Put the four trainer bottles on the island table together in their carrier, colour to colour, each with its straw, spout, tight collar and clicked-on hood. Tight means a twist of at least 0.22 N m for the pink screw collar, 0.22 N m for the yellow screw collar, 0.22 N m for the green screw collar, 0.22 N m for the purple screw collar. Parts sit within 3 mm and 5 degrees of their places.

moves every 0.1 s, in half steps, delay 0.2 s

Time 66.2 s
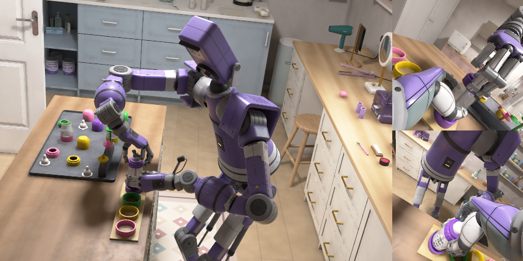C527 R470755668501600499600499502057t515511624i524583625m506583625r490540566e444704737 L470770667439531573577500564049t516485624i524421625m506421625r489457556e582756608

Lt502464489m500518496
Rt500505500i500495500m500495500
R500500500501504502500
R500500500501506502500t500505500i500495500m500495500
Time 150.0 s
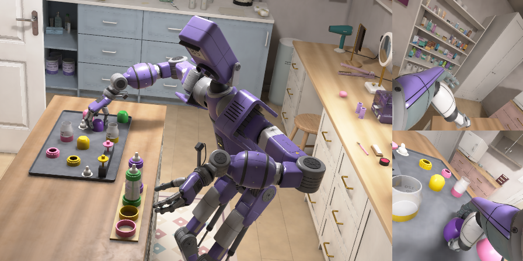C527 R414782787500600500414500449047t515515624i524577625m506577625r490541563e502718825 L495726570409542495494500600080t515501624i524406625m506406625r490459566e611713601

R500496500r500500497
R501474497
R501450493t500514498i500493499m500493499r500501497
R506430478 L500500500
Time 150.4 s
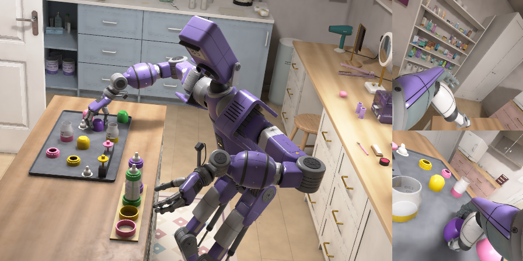C527 R414780787500600500414500449047t515515624i524576625m506577625r490541559e502717825 L495726570409542495494500600080t515501624i524406625m506406625r490459566e611713601

R512418456499498498500e498494501
R516420433499492498500r500501498e488496498
R520430418500486500500e479492496
R522442411500484500500e468490491
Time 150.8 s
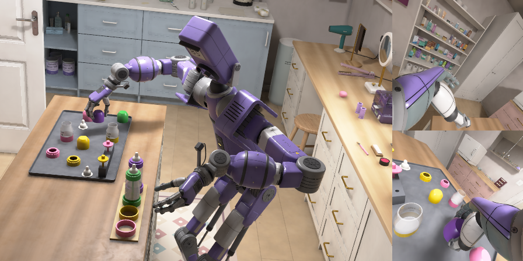C527 R416764778500600500415500447046t515515624i524576625m506577625r490542557e502716825 L495726570409542495494500600080t515501624i524406625m506406625r490459566e611714601

R524452406500484500500
R525454403500486500500
R527456402499486498500
R529458403499486498500
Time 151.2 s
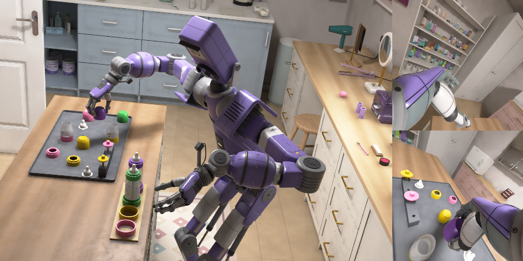C527 R421752758499600500422500438046t515515624i524576625m506577625r490543556e495713823 L495726570409542495494500600080t515501624i524406625m506406625r490459566e611713601

R532462405500488500500
R537466402500488500500
R542470403499488498500
R545474404499488498500
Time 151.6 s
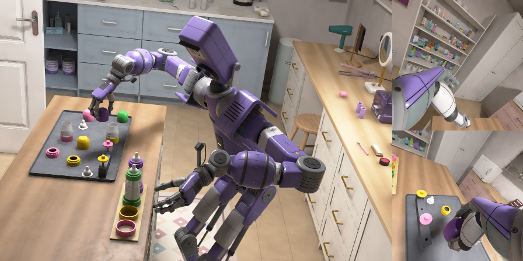C527 R429743734500600501429500430046t515515624i524576625m506577625r490543556e482706818 L495726570409542495494500600080t515501624i524406625m506406625r490459566e611713601

R546478403498486501500
R551482403498484501500
R552484407499484498500e443458441
R554486406499484498500t502514498r500501500e442454433
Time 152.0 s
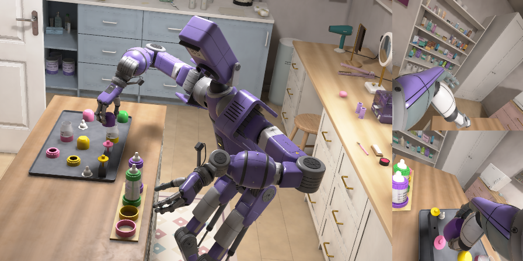C527 R438739716500600500436500423046t515515624i524576625m506577625r490543556e469699808 L495726570409542495494500600080t515501624i524406625m506406625r490459566e611713601

R554488406498484501500e445456425
R558492409500484500500e449460417
R558492411500484500500e454458411
R561494408500484500500e458462403
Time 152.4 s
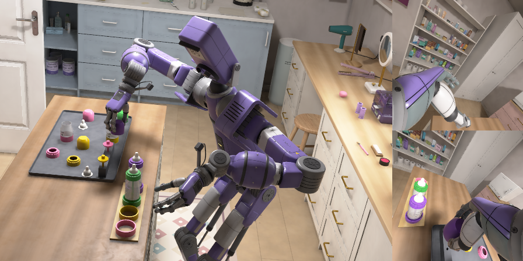C527 R450736696500600501445500416046t515515624i524576625m506577625r490543556e456689791 L495726570409542495494500600080t515501624i524406625m506406625r490459566e611713601

R560496410497486499500e469464398
R557500418497488499500
R553498428498488501500
R539500447500490500500
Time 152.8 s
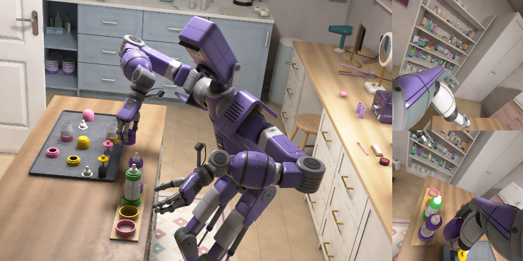C527 R465736674500600500456500410046t516515624i524576625m506577625r490543556e449681769 L495726570409542495494500600080t515501624i524406625m506406625r490459566e611713601

R525500466
R511500485
hold
hold
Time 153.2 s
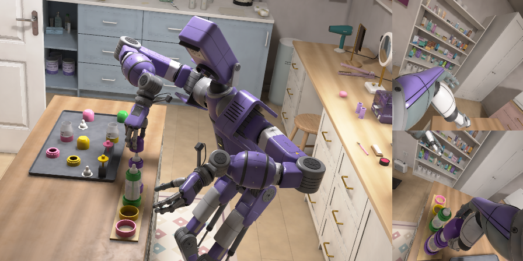C527 R469736668500600501459501409046t516515624i524576625m506577625r490543556e447680759 L495726570409542495494500600080t515501624i524406625m506406625r490459566e611713601

R500500500
hold
R500500500500498500500
hold
hold
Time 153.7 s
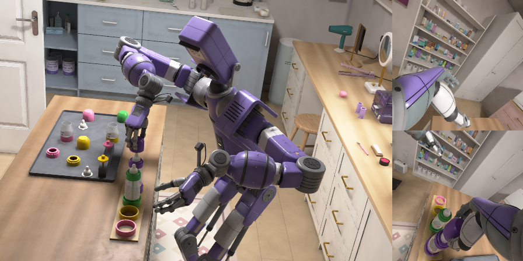C527 R470736668500600500459500409046t516515624i524576625m506577625r490543556e447680759 L495726570409542495494500600080t515501624i524406625m506406625r490459566e611713601

R500512500t501517498i499492499m500491498
R500526500t502529494i498486498m499486496r500499501
R501536502t502536490i498482496m499482494
R501538502e495514498
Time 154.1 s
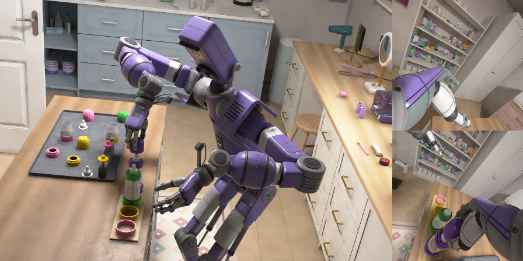C527 R470738668500600500460500409046t516516624i524576625m506577625r490543556e447681758 L495726570409542495494500600080t515501624i524406625m506406625r490459566e611713601

R500536500t503537489i498480495m500480494r500500499
R500530500
R500526500
R500524500
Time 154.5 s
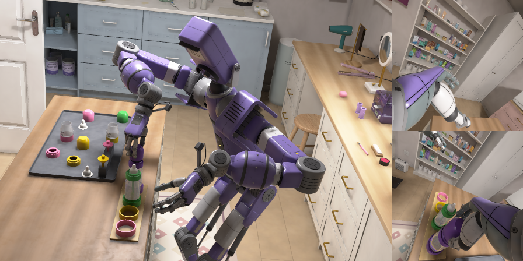C527 R470746668500600500460500409045t515516624i525575625m506576625r490543556e446685757 L495726570409542495494500600080t515501624i524406625m506406625r490459566e611714601

R500520500
R500520500
R498528501
R498532501
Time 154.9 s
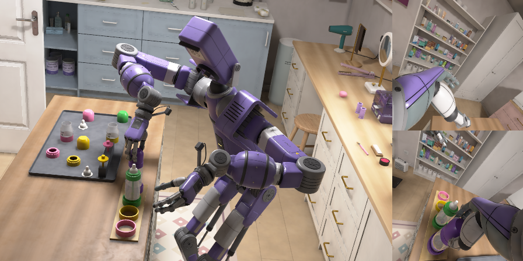C527 R470749668500600500460499409045t515516625i525574625m506576625r490543555e445687757 L495726570409542495494500600080t515501624i524406625m506406625r490459566e611714601

R499530503
hold
hold
R499514503t503530493i498487498m500487497
R499502503t501510499i499496500m500495500
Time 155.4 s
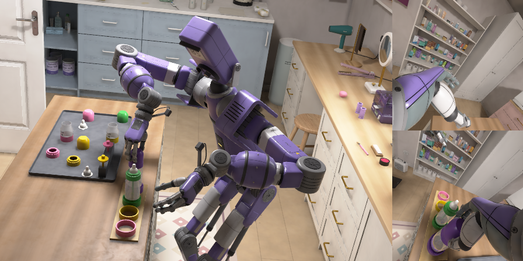C527 R469749668499600499460499409044t515515624i525573625m506575624r490543555e445688757 L495726570409542495494500600080t515501624i524406625m506406625r490459566e611714601

R501502502t500499500i500501500m499500500
Rt500498500m500501500
R501504502t500499500i500501500m500502500
R500498500t500498500i500502500m501502500
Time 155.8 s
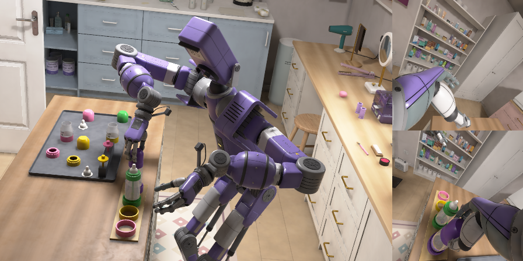C527 R470749668500600500459500409049t515512624i525575625m505576625r490543555e445688757 L495726570409542495494500600080t515501624i524406625m506406625r490459566e611714601

R500478500t500495500i500506500m500505500r500499502e504480505
R496452502t500494500i499510500m500509500r500499505e508468514
R488428512t500497499i499508500r500499505e514462529
R475418523500502500500t500499500m500504501r500499506e517464547
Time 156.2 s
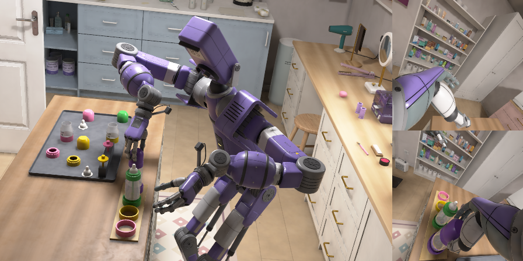C527 R469744668500600500459500409058t515508625i525581625m506582625r490542557e446684758 L495726570409542495494500600080t515501624i524406625m506406625r490459566e611713601

R457420537500508500500t500501500r500499505e520472563
R443434550500514500500r500499505e520488574
R432448561500518500500e522500575
R427462565500518500500e522510575
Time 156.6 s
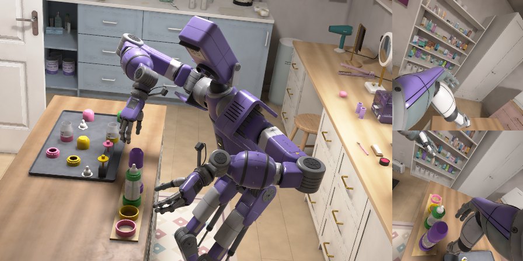C527 R461728676500600500454500411063t514507624i524585625m506586626r490540564e450679771 L495726570409542495494500600080t515501624i524406625m506406625r490459566e611713601

R427474569502518499500
R428480571502518499500
R433484578500518500500
R440490585501518502500
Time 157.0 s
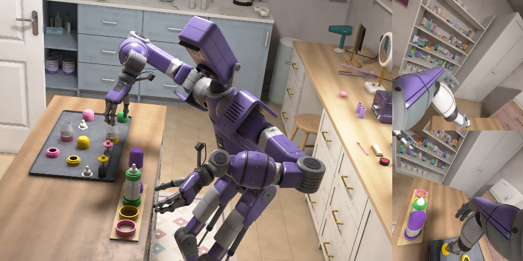C527 R445721691500600500443500418063t514508624i524585625m506586626r490540566e455682786 L495726570409542495494500600080t515501624i524406625m506406625r490459566e611713601

R452498593501518502500
R463506598500520500500
R472512600502520499500
R483518600503516501500
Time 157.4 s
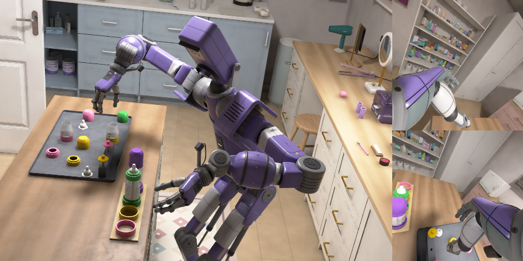C527 R434720713500600499430499428063t514508624i524585625m506586626r490540566e463691801 L495726570409542495494500600080t515501624i524406625m506406625r490459566e611713601

R494524600502516499500
R500528604502516499500
R505528600500516500500
R506532599500516500500e578560543
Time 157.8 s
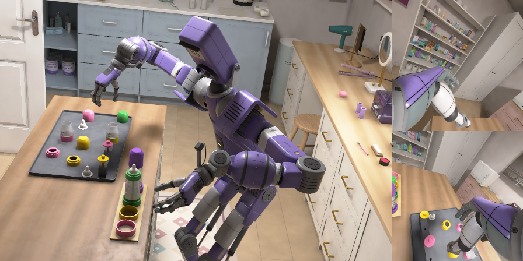C527 R432725733500600500423500436063t514508624i524585625m506586626r490540566e477702814 L495726570409542495494500600080t515501624i524406625m506406625r490459566e611713601

R507538595502516499500e575564536
R508548588502514499500
R506568571502512499500
R504586552502508499500
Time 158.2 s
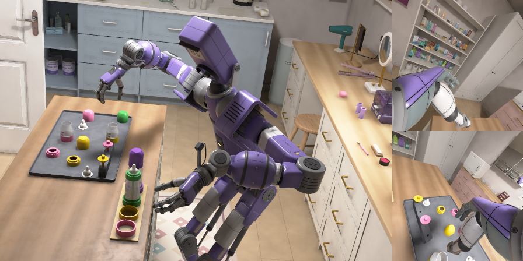C527 R434733753500600499416500445063t514508624i524585625m506586626r490540566e494715823 L495726570409542495494500600080t515501624i524406625m506406625r490459566e611714601

R503592533e558532509
R501588519e543528504
R499570507
R501546502
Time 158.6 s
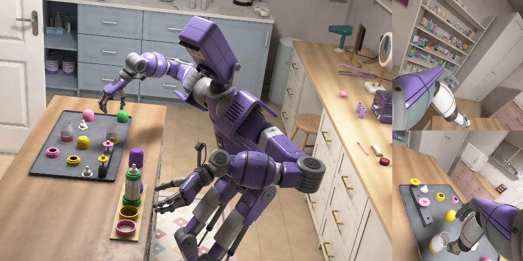C527 R435754762500600500415500448063t514508624i524585625m506586626r490540566e507722825 L495726570409542495494500600080t515501624i524406625m506406625r490459566e611713601

R502524499
hold
hold
hold
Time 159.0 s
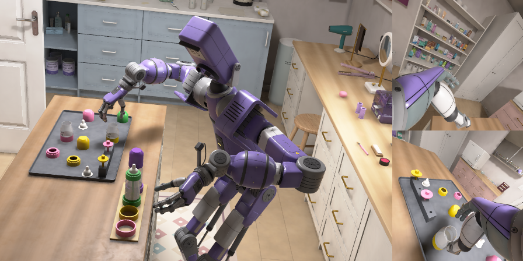C527 R435759762500600500414500448063t514508624i524585625m506586626r490540566e509722825 L495726570409542495494500600080t515501624i524406625m506406625r490459566e611713601

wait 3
R498524501t501505500i500494500m501495499
R498546501
R500550500t500505500m500495500e509510501
R502540499t500504500i500495500m500495500
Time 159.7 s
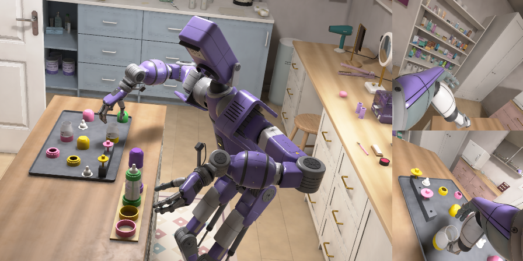C527 R435763762500600500414500448056t515511624i524581625m507582625r490540566e509722825 L495726570409542495494500600080t515501624i524406625m506406625r490459566e611713601

R500522500t500504500i500495500m500495500
Rt500504500m500495500
Rt500504500i500496500m500495500
Rt500504500i500496500m500495500
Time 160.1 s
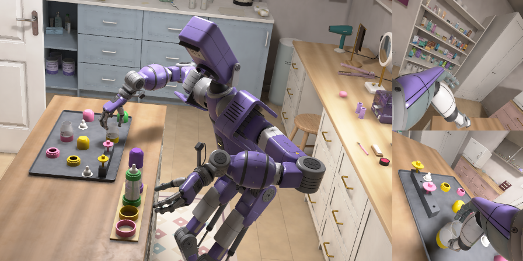C527 R435769762500600500414500448046t515516624i524576625m506576625r490540566e510723825 L495726570409542495494500600080t515501624i524406625m506406625r490459566e611713601

Rt500504500i500496500m500495500
Rt500504500i500496500m500495500
Rt500499500i500496500m500501500
Rt500503499i499500500m500499499
Rt500508499i500499500m500497499r500500499
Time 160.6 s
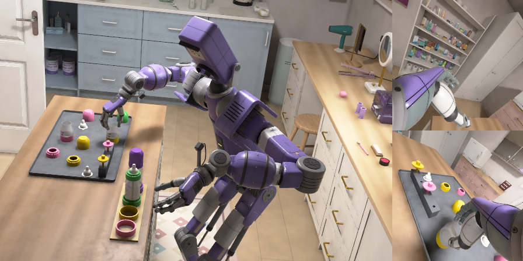C527 R435769762500600500414500448039t515518625i524571625m506572626r490540566e510723825 L495726570409542495494500600080t515501624i524406625m506406625r490459566e611713601

Rt501512499i500498500m500495499r500500497
Rt501510499i500497499
Ri499495499m500494499r500500497
R500496500r500500497
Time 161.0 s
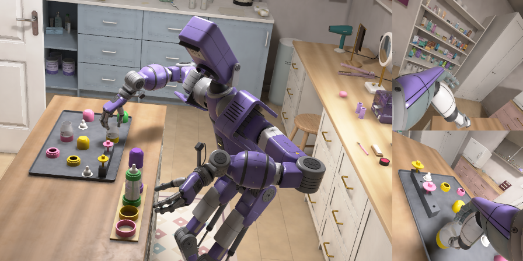C527 R435769762500600500414500448037t515520625i524572625m507572625r490540564e510723825 L495726570409542495494500600080t515501624i524406625m506406625r490459566e611713601

R501474497
R501448493t500509498r500500497
R502428473e471492497
R505416450500498500500r500501497
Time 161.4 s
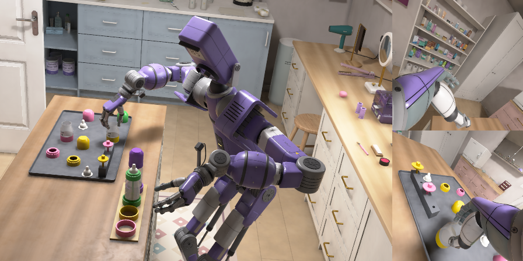C527 R435765762500600500414500448037t516519625i523571625m507572626r490540561e509722825 L495726570409542495494500600080t515501624i524406625m506406625r490459566e611713601

R507422428500496500500
R509434412500492500500t500511498m500494498r500501498
R509444401500492500500t500512498i500495499m499493498r500501498
R509452397500494500500t500514498i500494499
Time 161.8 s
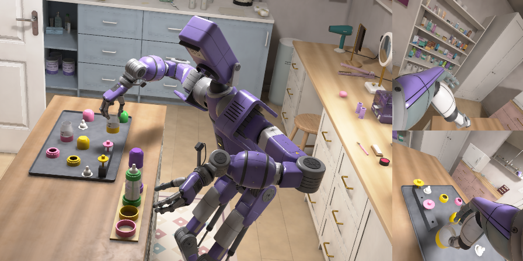C527 R436749750500600500416500446037t515519624i523571625m507572626r490541558e495715823 L495726570409542495494500600080t515501624i524406625m506406625r490459566e611713601

R511456396499492498500r500501499
R513458400497492499500m500492498
R512458398498494501500t501511498i499496499m500493498r500501500
R512460398500494500500t501510498m500494498e426424420
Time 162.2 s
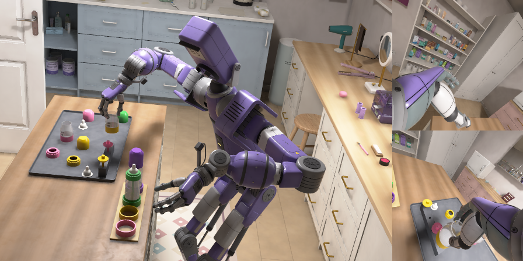C527 R438738727500600500419500442036t515520624i524570625m506572625r490542556e474701812 L495726570409542495494500600080t515501624i524406625m506406625r490459566e611713601

R514460397500492500500t501511498m500493498e436426414
R516462398498492501500t500510498m500494498e449430408
R522466396498492501500i500497499
R524468395498492501500
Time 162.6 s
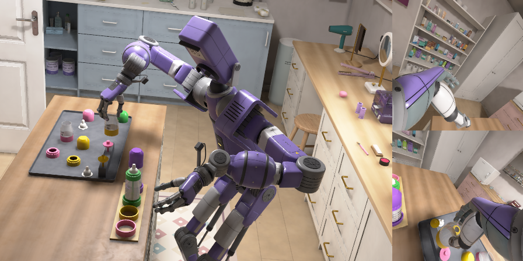C527 R441729705500600501422501438037t515519624i524571625m506571625r490543556e459685793 L495726570409542495494500600080t515501624i524406625m506406625r490459566e611713601

R526474396500492500500
R529476393500492500500e480452394
R534480395498492501500e490458396
R536484399498492501500e495468400
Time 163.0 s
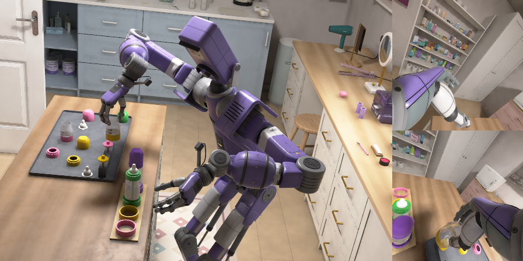C527 R446723682500600501426501433037t515519624i524571625m506572625r490543556e452673770 L495726570409542495494500600080t515501624i524406625m506406625r490459566e611713601

R540488399498492501500t500511498i499495499m500493498e501476398
R542490398498492501500t500513498e507482397
R544494397498490501500t500511498e512488398
R546496397498490501500t501513498e519490399
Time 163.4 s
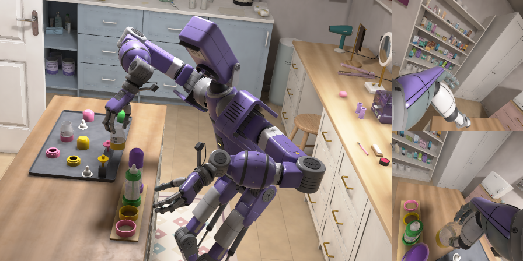C527 R454720659500600500430500429037t515519624i524571625m506572625r490543556e452667747 L495726570409542495494500600080t515501624i524406625m506406625r490459566e611714601

R547504398498490501500m500492498e523498399
R545518404498492501500e524510406
R534548421498494501500e517526420
R526580442498494501500e508538436
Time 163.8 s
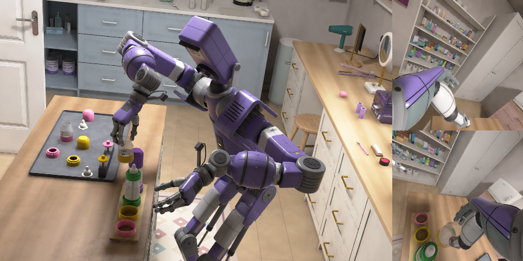C527 R464720637500600500435500424036t515520624i524571625m506572625r490543556e457667725 L495726570409542495494500600080t515501624i524406625m506406625r490459566e611713601

R512600467e500542457
R505608485
R501608497
R501598502
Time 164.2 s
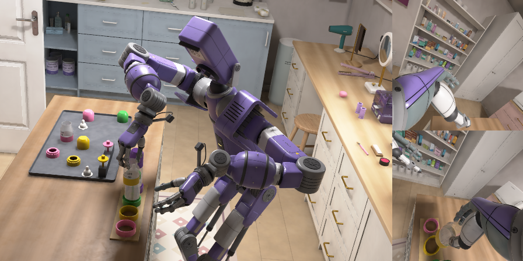C527 R469738626500600500437500422036t515520624i524571625m506571625r490543556e457676714 L495726570409542495494500600080t515501624i524406625m506406625r490459566e611713601

R499576503t500511499i499496500m500493498e494540485
R498550501t500509499m500494498e498522490
R500524500
hold
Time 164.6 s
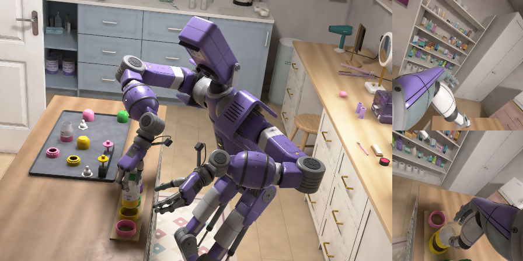C527 R469756626500600500437500422037t515519625i523571625m506571625r490543556e456685711 L495726570409542495494500600080t515501624i524406625m506406625r490459566e611714601

R500500500i500497499
hold
hold
hold
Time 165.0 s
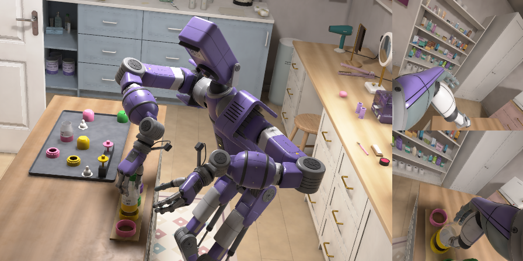C527 R469758626500600500437499422037t515519625i524570625m506571625r490543556e456685711 L495726570409542495494500600080t515501624i524406625m506406625r490459566e611714601

hold
R498514501
R498528501
R498532501
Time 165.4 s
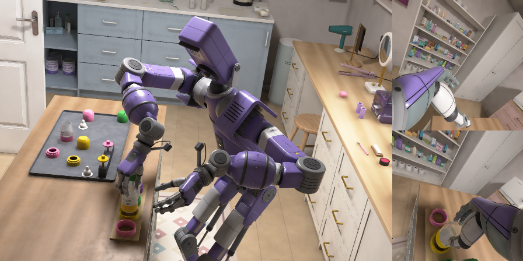C527 R469761626500600500437500422037t515519625i524571625m506571625r490543556e456686711 L495726570409542495494500600080t515501624i524406625m506406625r490459566e611714601

R499530498
R500526500
R500520500
R500510500
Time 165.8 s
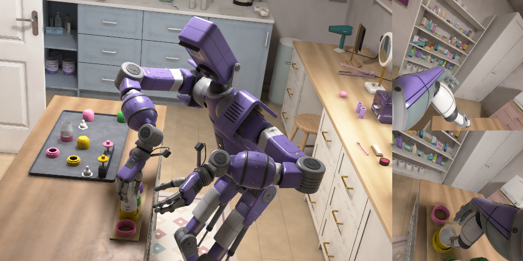C527 R469766626500600500437500422037t515519625i524571625m506571625r490543556e455691710 L495726570409542495494500600080t515501624i524406625m506406625r490459566e611714601

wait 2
Rt500505499i500498500m500497499
R500498500t500499500i500499500m500499500
Ri500501500m500501500
Rt500499500i500502500m500502500
Rt500499500i500503500m500503500
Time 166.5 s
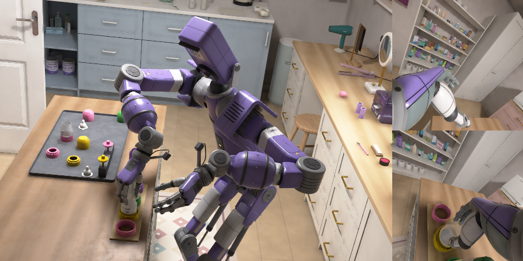C527 R469767626500600500437500422039t515517625i524571625m506572625r490543556e455691710 L495726570409542495494500600080t515501624i524406625m506406625r490459566e611714601

R500494500t500498500i500503500m500503500
R500476500t500498500
R498452501t500499500i500502500m500502500r500499503e503468507
R490430508t500501500r500498506e499454520
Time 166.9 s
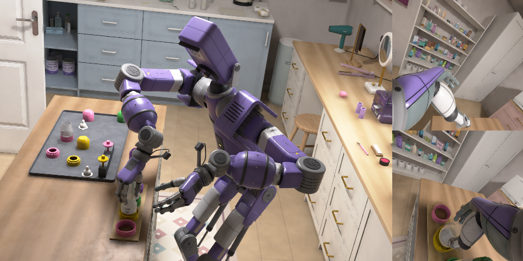C527 R469765626500600500437499422044t515516625i524574625m506575626r490543556e455690710 L495726570409542495494500600080t515501624i524406625m506406625r490459566e611714601

R482414518i500501500r500497507e497444536
R466414533502504499500i500501500r500498506
R452426546502506499500r500499504
R439442558499508498500r500500503
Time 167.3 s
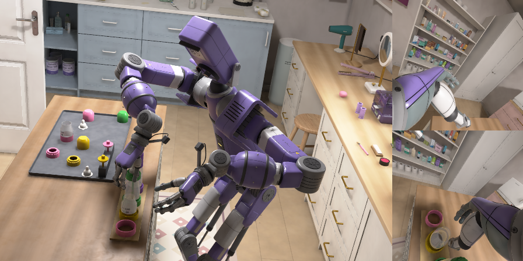C527 R465748630500600500437500423045t515517625i524576625m506577626r490540563e454679717 L495726570409542495494500600080t515501624i524406625m506406625r490459566e611713601

R433458569499508498500
R434476577502506499500e481488586
R439488584503506501500e486492586
R450502588500508500500e488502587
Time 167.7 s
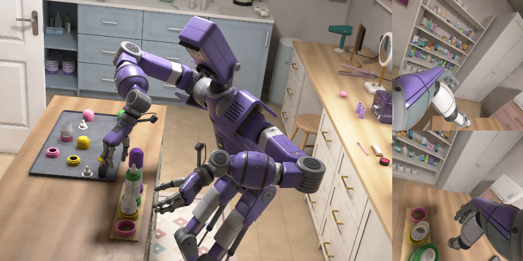C527 R449738646500600500432500427045t515517625i524576625m506577626r490540566e450675735 L495726570409542495494500600080t515501624i524406625m506406625r490459566e611713601

R457514594500508500500e490512591
R465526594502506499500e494516591
R471532597502506499500
R476536594500506500500
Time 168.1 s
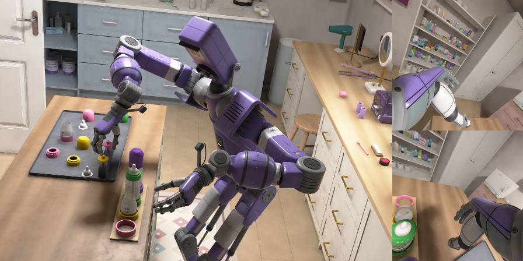C527 R441741664500600500429500430045t515517625i524576625m506577626r490540566e448677755 L495726570409542495494500600080t515501624i524406625m506406625r490459566e611713601

R479540591500506500500
R480546588502506499500
R483546579502506499500e516530571
R488546555
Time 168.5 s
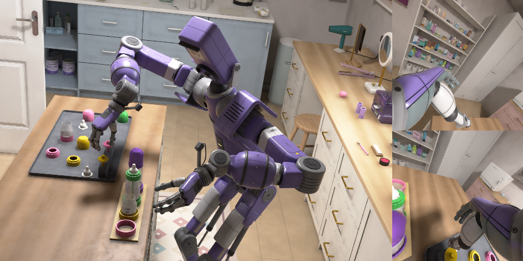C527 R437749684500600499426500433045t515517625i524576625m506577626r490540566e449685775 L495726570409542495494500600080t515501624i524406625m506406625r490459566e611714601

R494538528
R498524512
hold
hold
